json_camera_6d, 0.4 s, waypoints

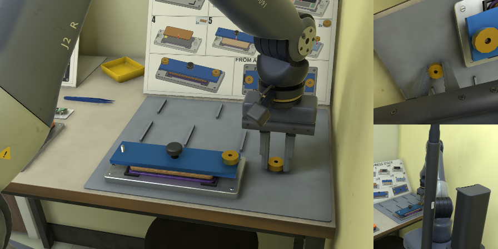R 151 62 713, 6 85 53, -96 -10 26, 25. Base. Camera 458, -6 -85 -53
{"arm": {"position": [0.151, 0.062, 0.713], "rotation": [-0.273, 0.521, -0.809, -0.960, -0.097, 0.261], "gripper": 0.025}, "base": [0.000, 0.000, 0.000]}

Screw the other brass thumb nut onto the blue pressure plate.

{"arm": {"position": [0.132, 0.018, 0.688], "rotation": [-0.098, 0.530, -0.842, -0.994, -0.003, 0.113], "gripper": 0.000}, "base": [0.000, 0.000, 0.000]}
